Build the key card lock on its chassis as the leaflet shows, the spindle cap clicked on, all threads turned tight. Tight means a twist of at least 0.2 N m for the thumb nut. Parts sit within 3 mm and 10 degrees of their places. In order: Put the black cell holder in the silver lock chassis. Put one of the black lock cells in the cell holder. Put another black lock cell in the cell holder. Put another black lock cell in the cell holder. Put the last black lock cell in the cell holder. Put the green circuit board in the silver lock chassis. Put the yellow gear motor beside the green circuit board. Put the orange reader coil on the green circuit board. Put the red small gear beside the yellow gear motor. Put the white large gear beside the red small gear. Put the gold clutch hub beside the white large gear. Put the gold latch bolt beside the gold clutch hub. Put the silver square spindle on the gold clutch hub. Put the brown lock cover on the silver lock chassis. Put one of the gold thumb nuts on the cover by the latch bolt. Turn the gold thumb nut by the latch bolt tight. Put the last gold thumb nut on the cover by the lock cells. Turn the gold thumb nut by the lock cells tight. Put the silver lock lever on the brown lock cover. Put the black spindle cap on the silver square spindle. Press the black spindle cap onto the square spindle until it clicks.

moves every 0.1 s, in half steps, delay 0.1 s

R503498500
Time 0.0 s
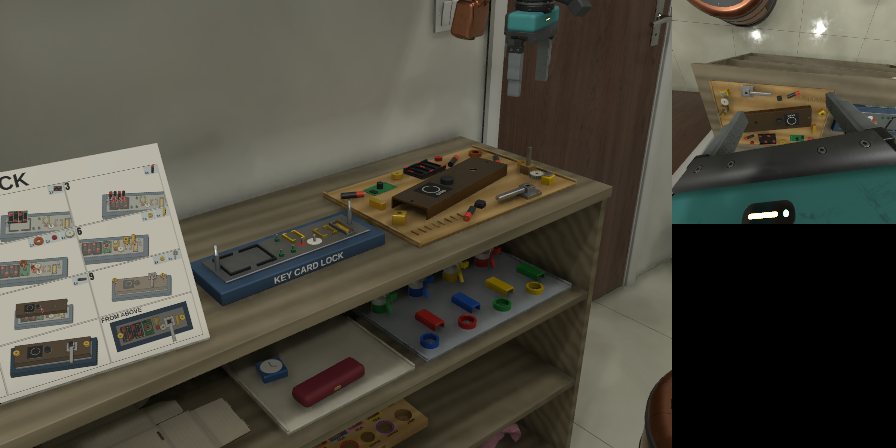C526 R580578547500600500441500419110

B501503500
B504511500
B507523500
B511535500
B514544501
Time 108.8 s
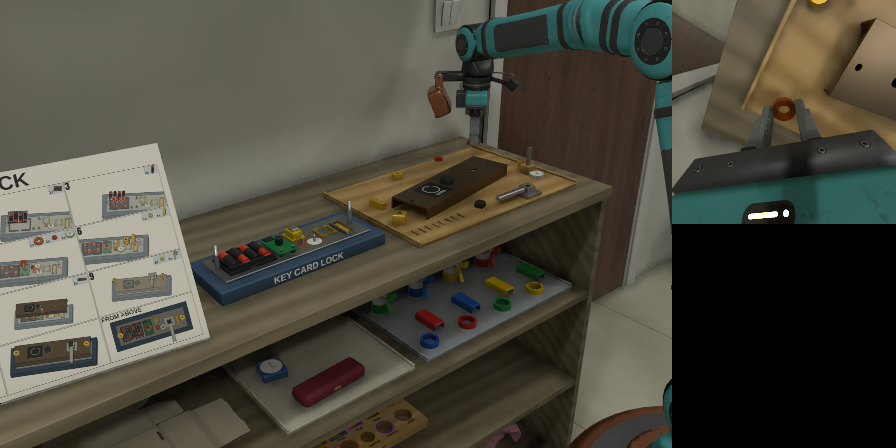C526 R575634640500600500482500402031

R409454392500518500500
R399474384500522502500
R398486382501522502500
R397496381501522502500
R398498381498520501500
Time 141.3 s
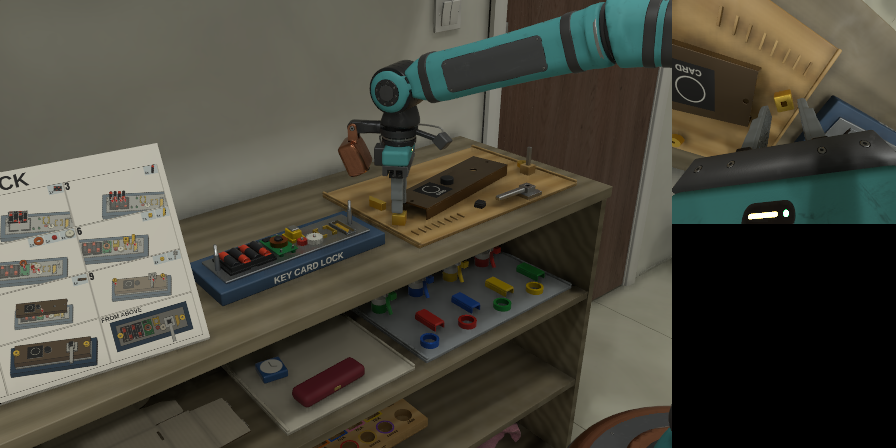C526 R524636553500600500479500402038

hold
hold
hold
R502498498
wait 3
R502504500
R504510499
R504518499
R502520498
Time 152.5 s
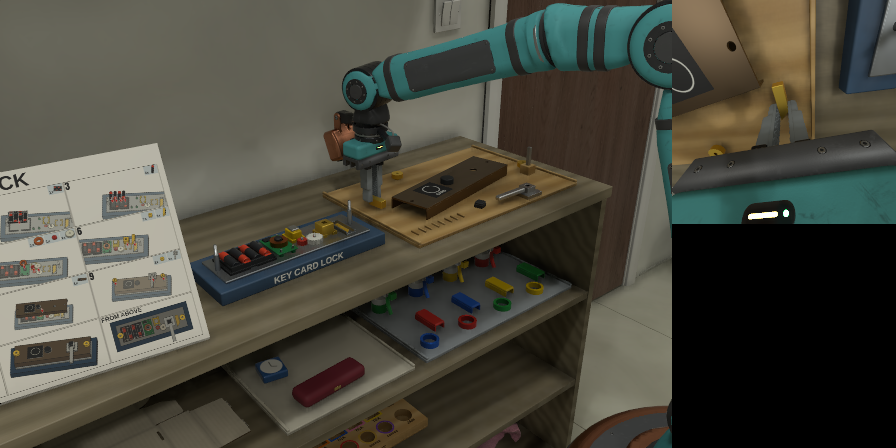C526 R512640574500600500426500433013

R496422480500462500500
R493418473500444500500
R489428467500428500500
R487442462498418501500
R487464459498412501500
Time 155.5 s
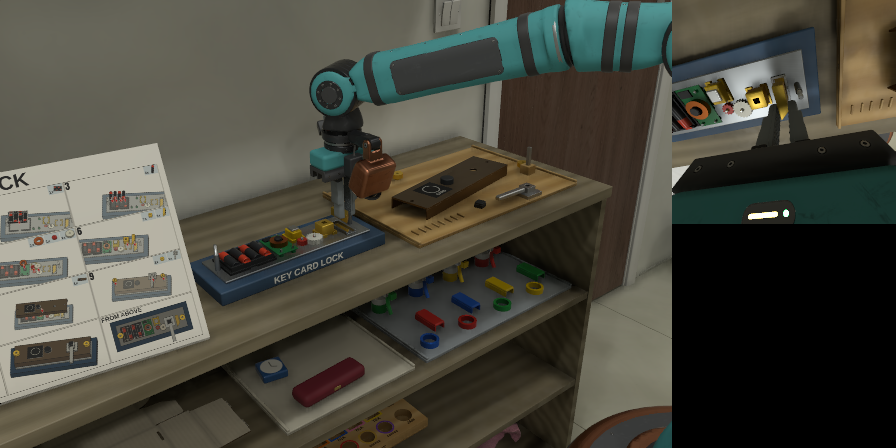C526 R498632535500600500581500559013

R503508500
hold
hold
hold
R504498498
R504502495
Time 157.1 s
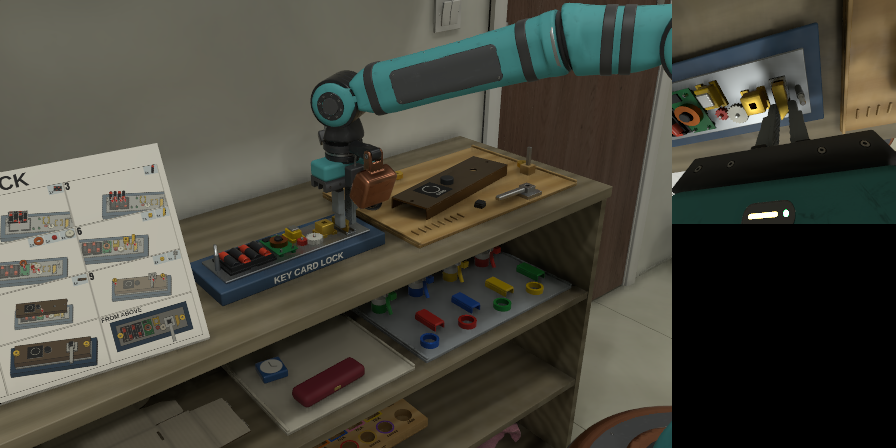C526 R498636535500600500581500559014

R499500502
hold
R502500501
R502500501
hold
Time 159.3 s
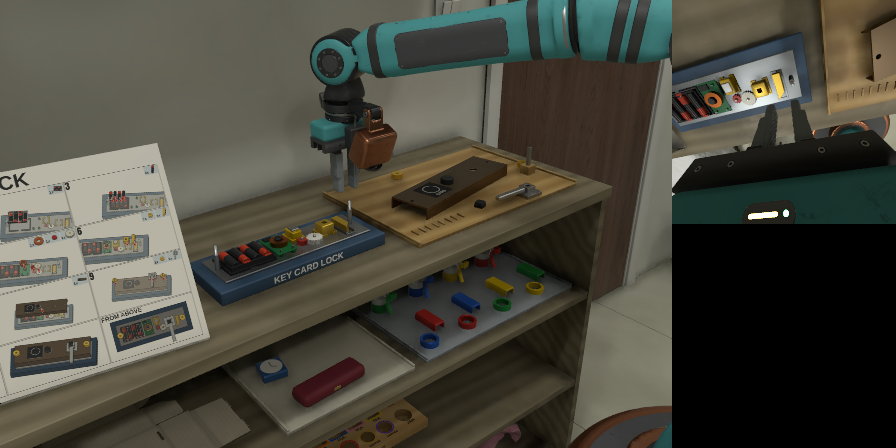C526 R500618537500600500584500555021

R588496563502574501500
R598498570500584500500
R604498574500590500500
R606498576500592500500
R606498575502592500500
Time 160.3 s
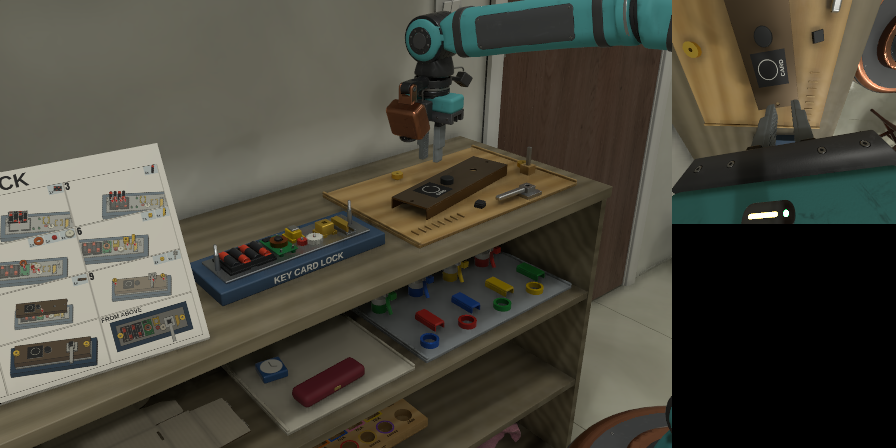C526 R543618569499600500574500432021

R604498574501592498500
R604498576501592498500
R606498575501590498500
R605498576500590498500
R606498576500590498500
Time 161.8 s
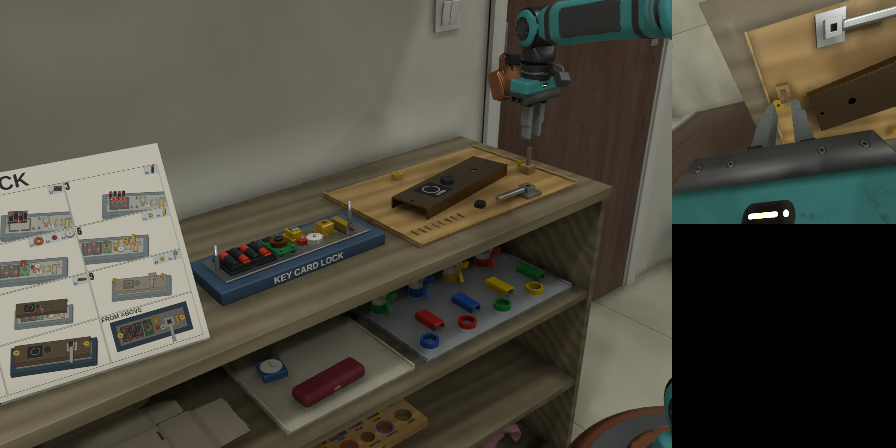C526 R601624612500600500418499442021

R500508497
R500504497
R500502497
hold
hold
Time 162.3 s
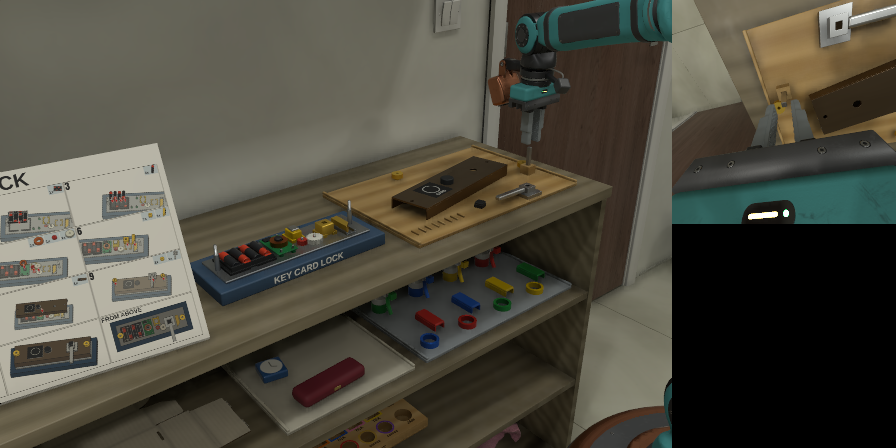C526 R601626612500600500419500442021

hold
hold
hold
R501496496
R499496494
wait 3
R501504498500498500500
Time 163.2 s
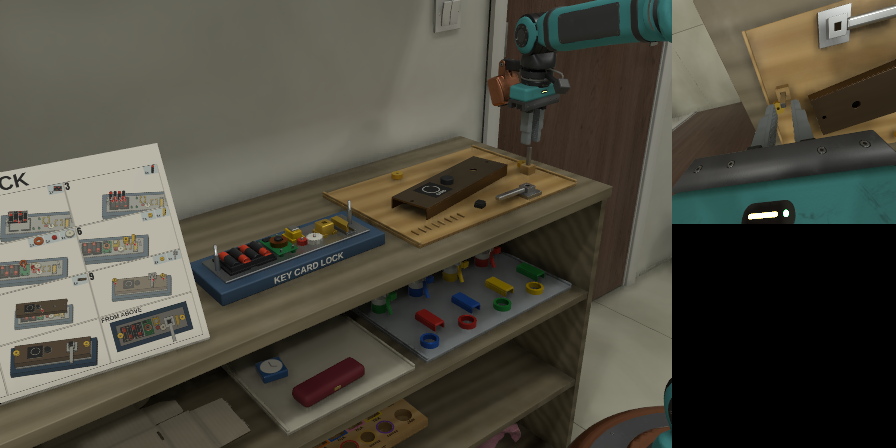C526 R601626612500600500419500442021

R500512500500494500500
R500520500
R500524497
R500526497
R500528497
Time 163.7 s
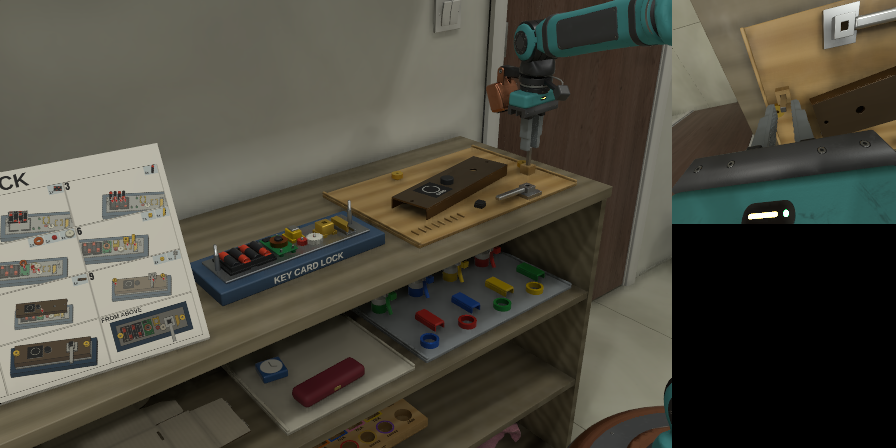C526 R601631612500600500420500440021

R501524498
R501518498500500500496
R501508498
R500502497500500500483
hold
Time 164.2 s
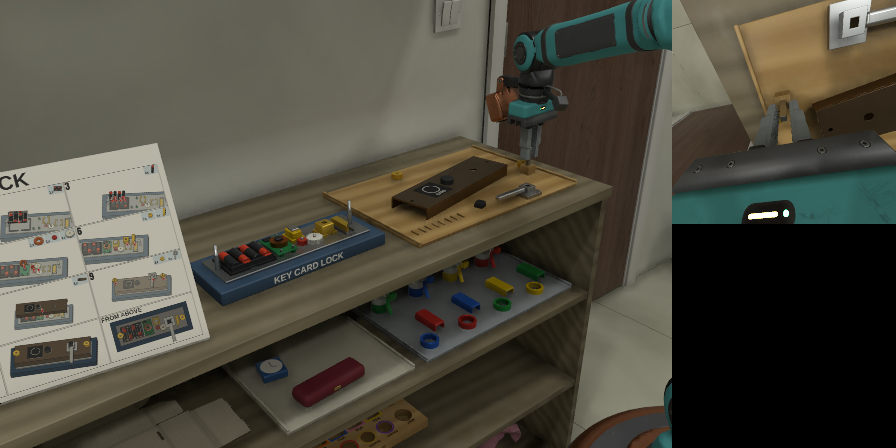C526 R601636612500600500420500440008

R500498497
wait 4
R500492497
R500480497
R500456497
R498434496
R487418488
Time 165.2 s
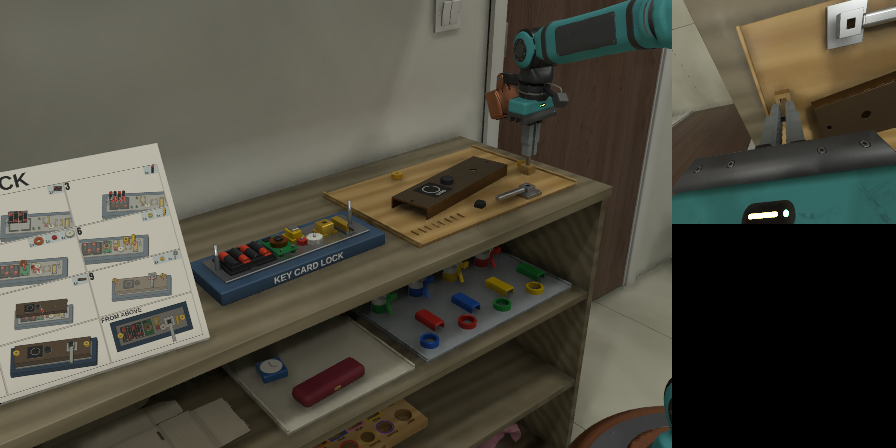C526 R601633612500600500420500440007

R472416477
R446428459
R421444443
R397466425
R384480415
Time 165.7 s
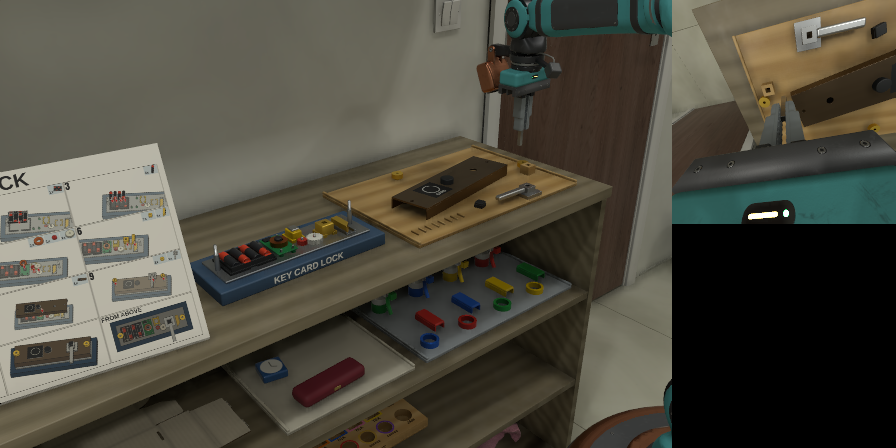C526 R592616606500600500420500440007

R377492410
R375498410
R376500409
R376500409
R376498409
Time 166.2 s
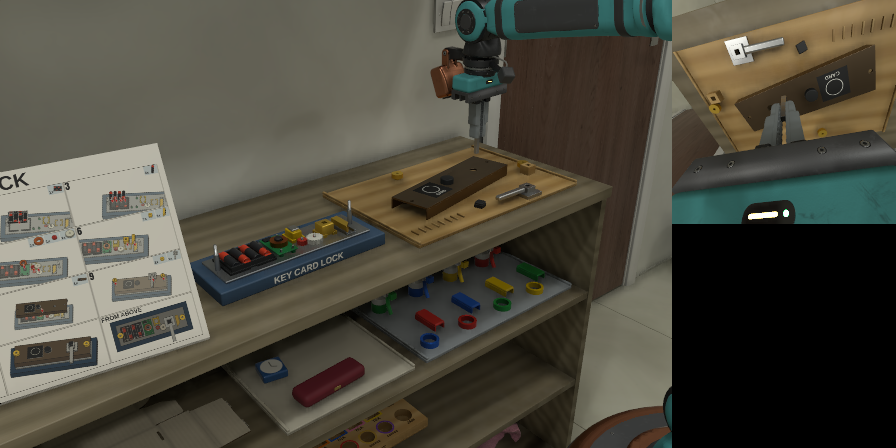C526 R564614586501600500420501440007

R375498410
R375498410
R375500410499502502500
R375500410
R376500409
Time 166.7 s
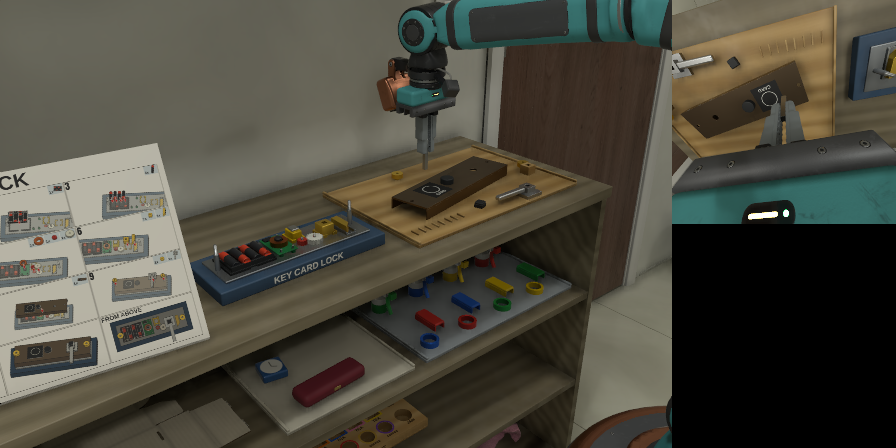C526 R535614566501600500420501440007

R375498410
R375500410
R377502414
R382506417
R399514428
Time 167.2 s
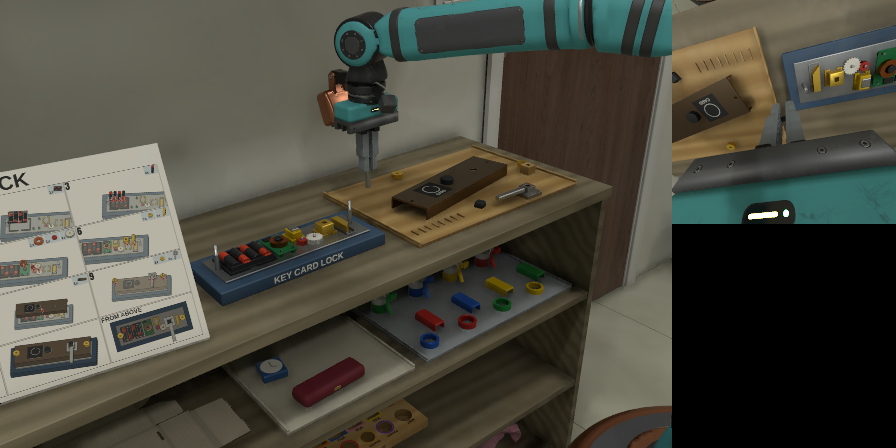C526 R506614545501600500420501440007

R419520442
R447526461
R469526477
R487524490
R497520498
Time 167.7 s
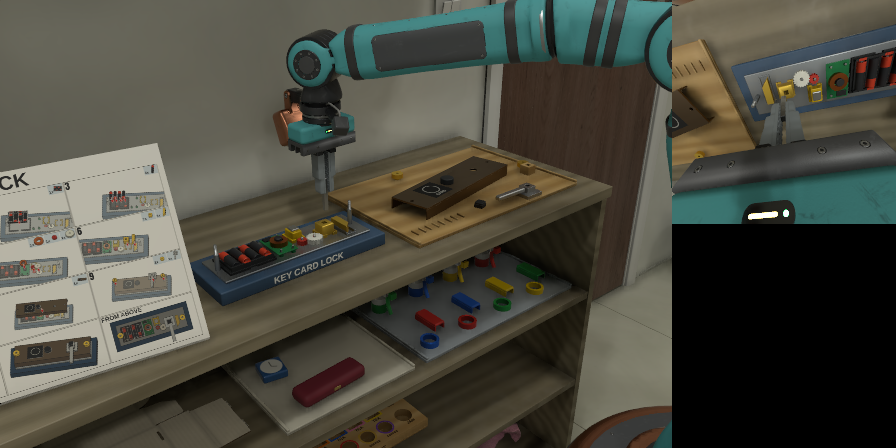C526 R489619533500600500420500440007

R500514500
R503510500
R503506500
hold
hold
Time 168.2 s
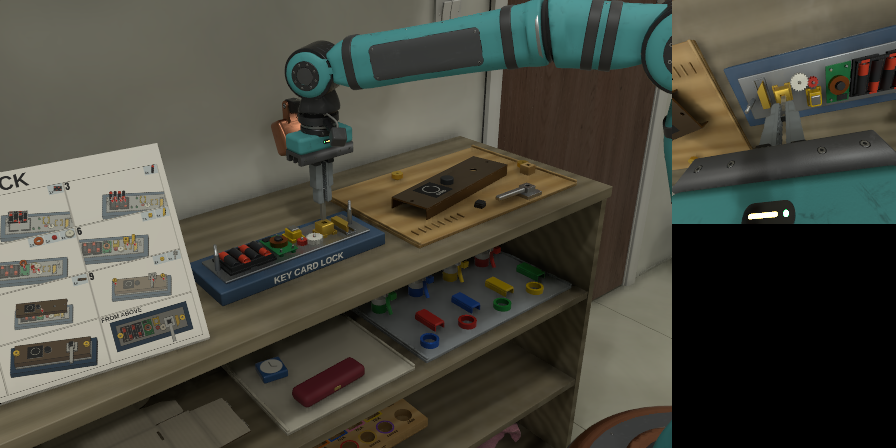C526 R488623532500600500420500440007

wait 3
R503498502
hold
R503498502
hold
hold
R503498502
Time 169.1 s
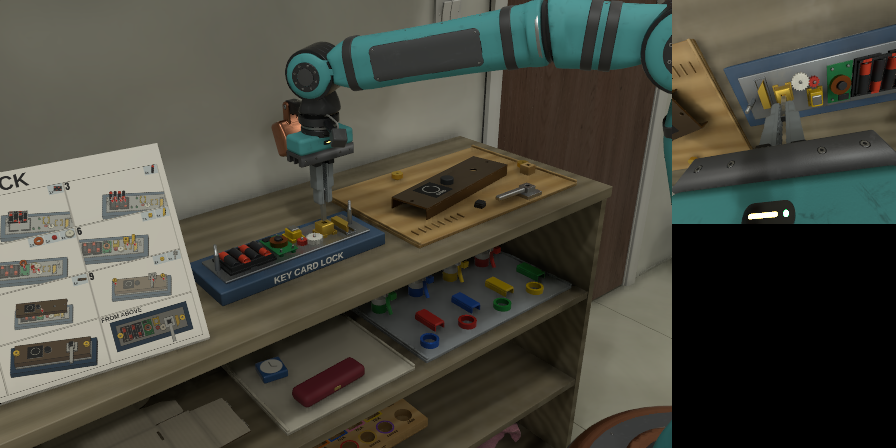C526 R488623533500600500420500440007

R503500502
R503502502
R503504500
R503504500
R503504500
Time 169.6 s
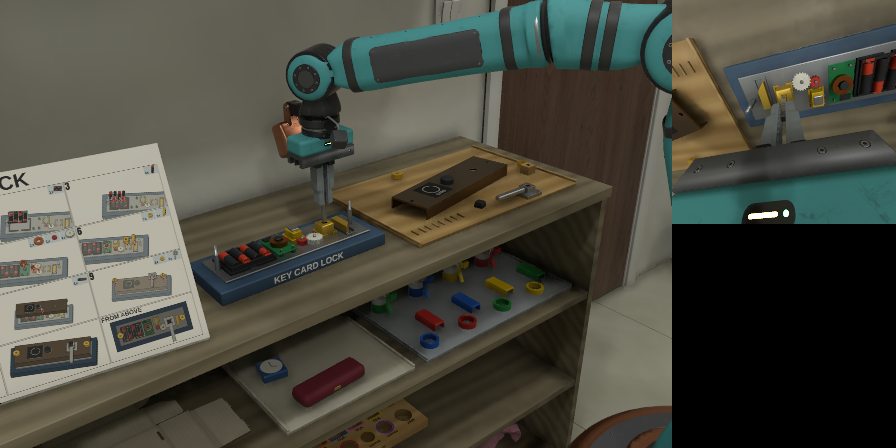C526 R489624533500600500420500440007

R503508500
R503510500
R500514500
R500514500
R503514500
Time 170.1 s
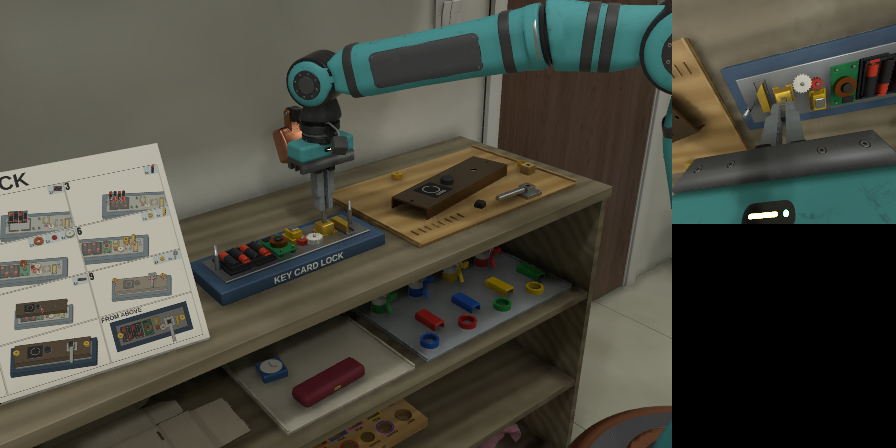C526 R488627533500600500420500440007

R503514500
R503510500
R502508501
hold
R503500500
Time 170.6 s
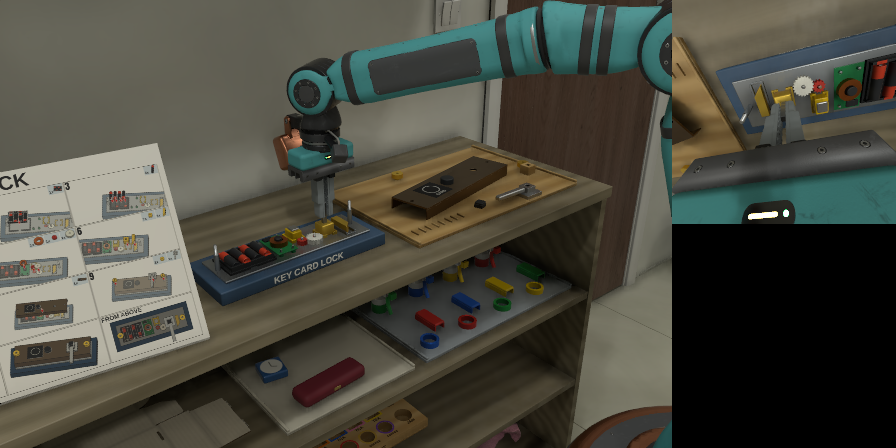C526 R488630533500600500420500440007

hold
hold
R503500500500500500510
R503500500500500500509
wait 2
R502490501
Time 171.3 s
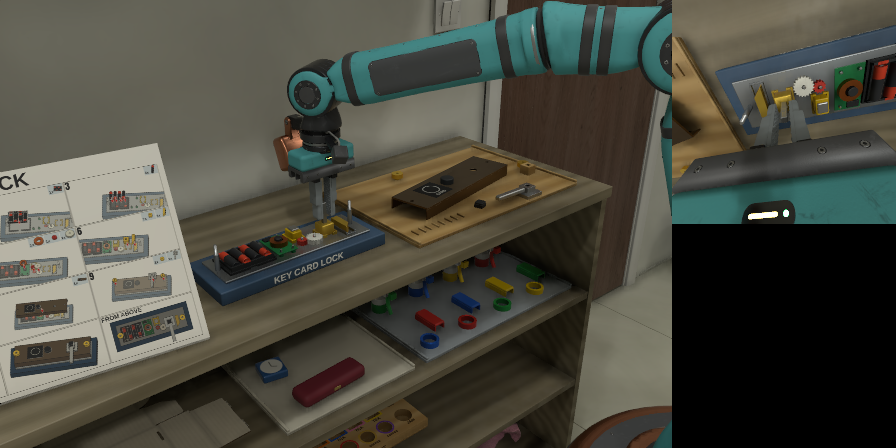C526 R489630533500600500420500440016

R502482501
R503466500
R503448500
R503444500
R503456502500502500500
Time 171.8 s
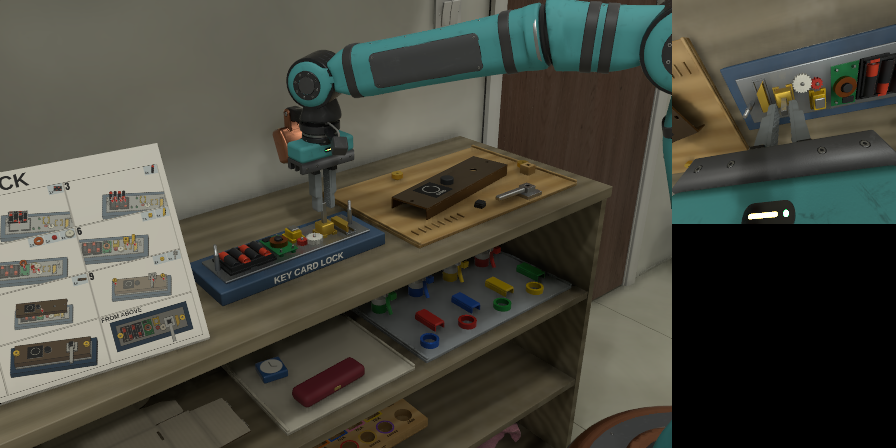C526 R489625533500600500420500440016

R514476511500508500540
R531488525500518500540
R556494545500532500540
R583496567500546500540
R602498583500558500540
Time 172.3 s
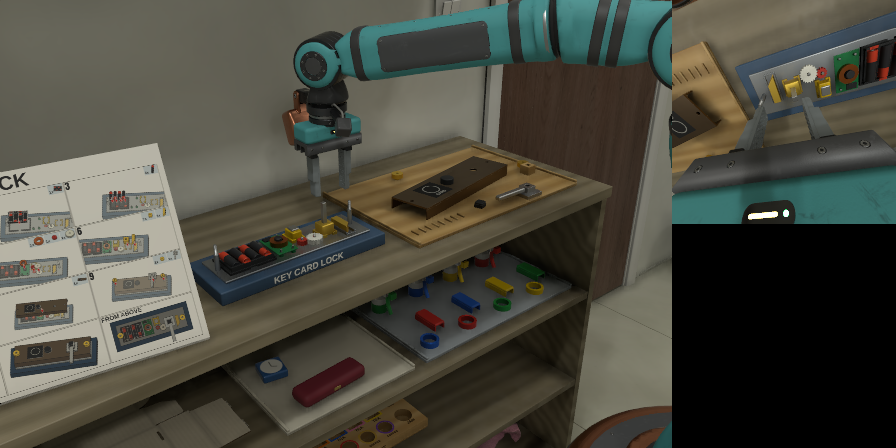C526 R493620537500600500414500449057

R615498594500566500524
R620498598501570498500
R619498600500572498500
R620496601502572498500
R621498600502570498500
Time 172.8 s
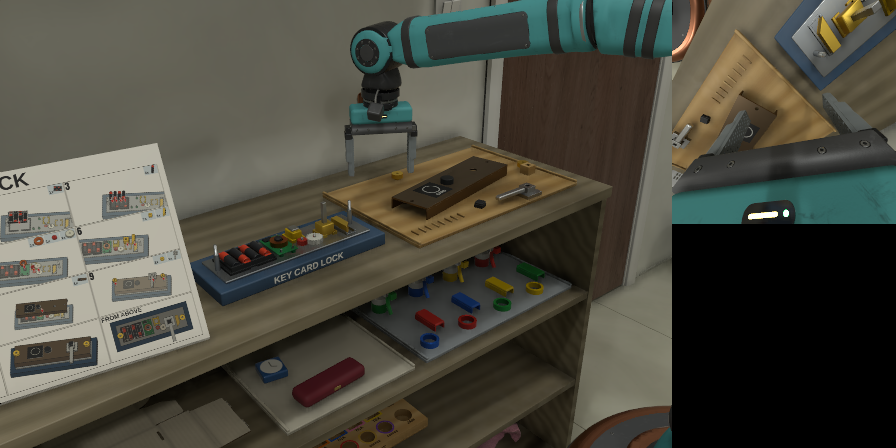C526 R518620558500600499400500498102

R621500600502570498500
R618506599502568500500
R607516591502564499500
R593526576502554499500
R569538557501540497500
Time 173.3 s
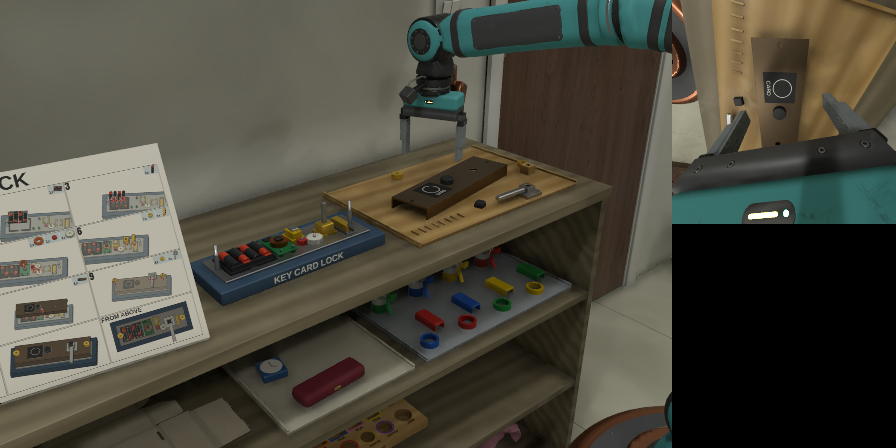C526 R545621581499600499414500551102

R546546536500526497500
R524546519502514499500
R511542506
R503536500
R500526497
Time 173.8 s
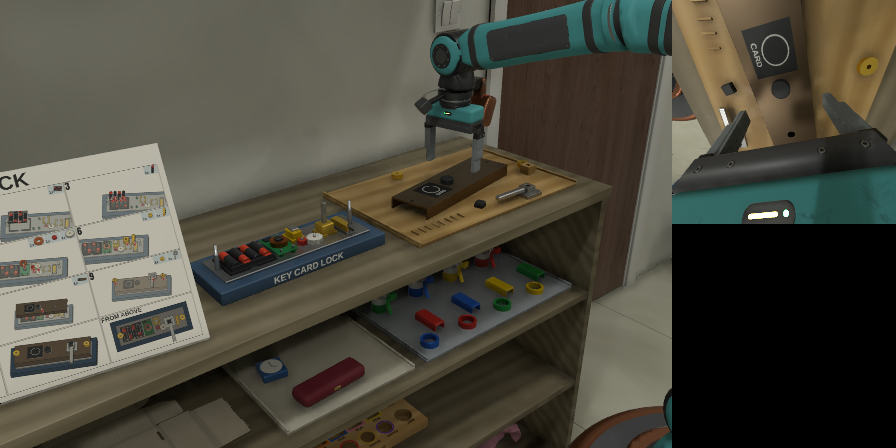C526 R555631590500600500427500568102

R500516497
R500508497
hold
hold
hold
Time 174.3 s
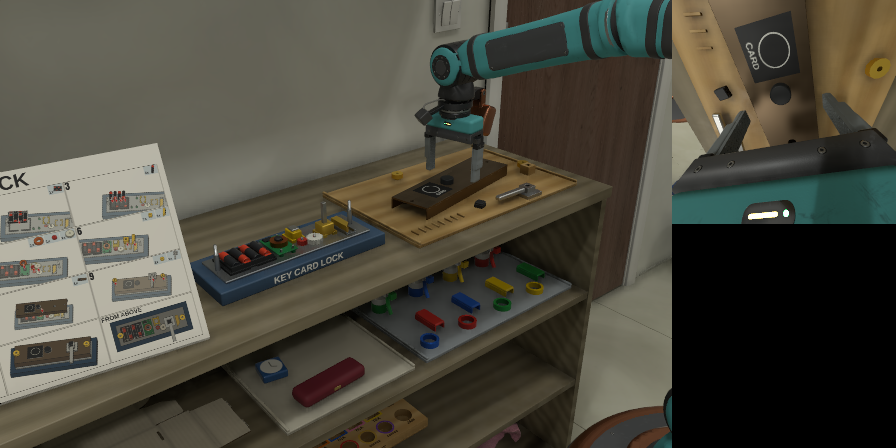C526 R555635590500600500427500568102

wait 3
R500498497
hold
hold
R500506497
R501514499
R501524499
R501528499
R500526497
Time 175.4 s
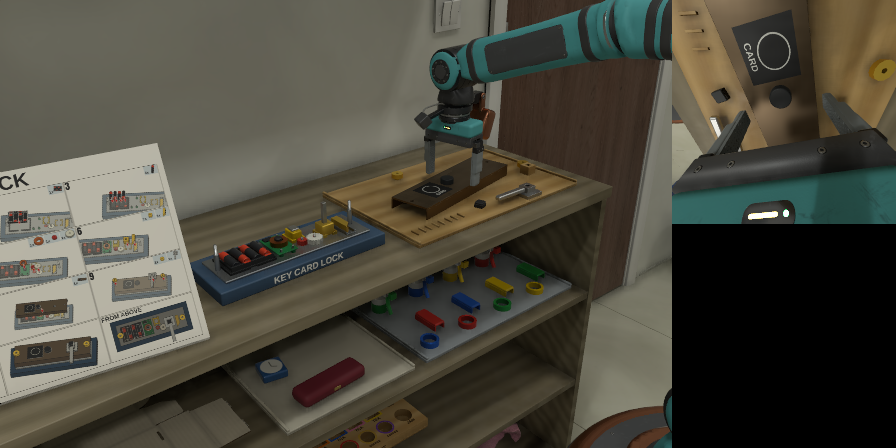C526 R555638590500600500427500568102

R500522497500500500497
R501512499
R501504499500500500479
hold
hold
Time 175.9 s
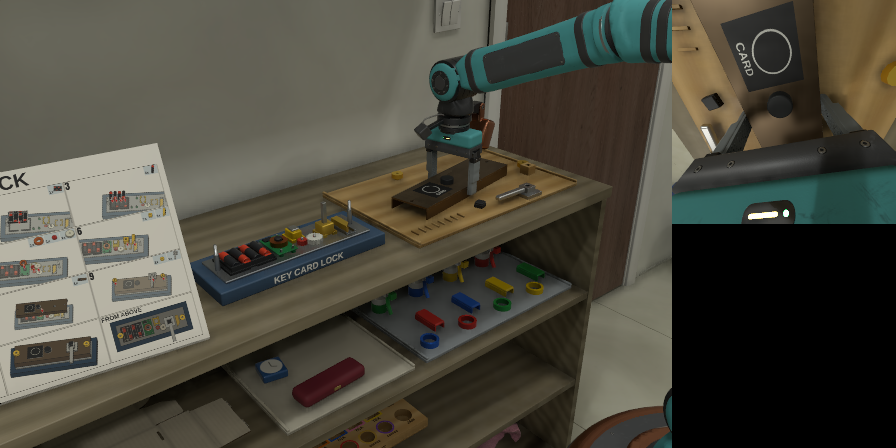C526 R555643590500600500427500568090

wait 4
R500490497
R499480496
R493454493
R482432484500502500500
R459412465
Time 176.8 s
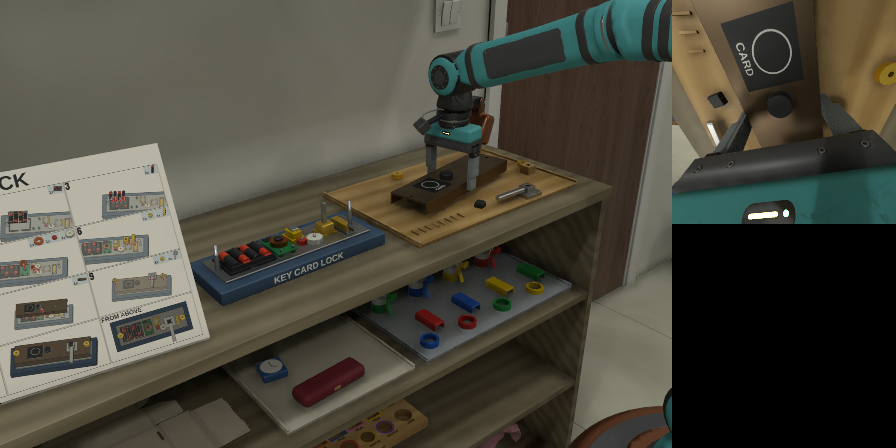C526 R554638589500600500427500568090

R435408446500504500500
R410414425500506500500
R396424412500508500500
R386444404500508500500
R382464400499506501500
